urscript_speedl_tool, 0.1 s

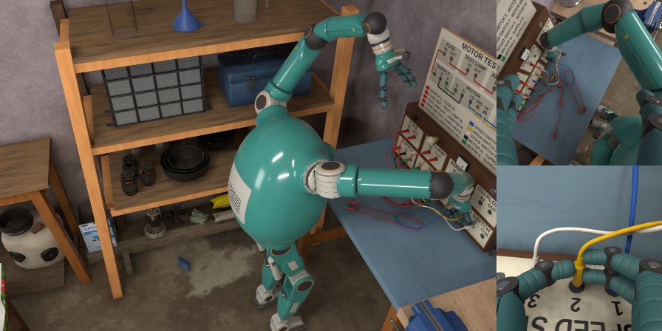R 832 1294 1146, 22 97 4, -42 6 90, 4, tips 0 -12 129, 12 9 131, -12 10 131. L 483 738 1197, 42 85 -32, -74 11 -67, 126, tips 0 75 145, 12 -74 147, -12 -74 147. Base. Camera 1350, 0 66 75, 100 0 0

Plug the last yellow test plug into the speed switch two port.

speedl(in_tool([-0.003, -0.003, 0.001, 0.00, 0.00, 0.00]), a=5) # right
rq_move(255) # right
set_thumb([0.000, 0.000, 0.000]) # right
set_index([0.000, 0.000, 0.000]) # right
set_middle([0.000, 0.000, 0.000]) # right
speedl(in_tool([0.000, 0.000, 0.000, 0.00, 0.00, 0.00]), a=5) # left
rq_move(0) # left
set_thumb([0.000, 0.000, 0.000]) # left
set_index([0.000, 0.000, 0.000]) # left
set_middle([0.000, 0.000, 0.000]) # left
set_base([0.000, 0.000, 0.00])
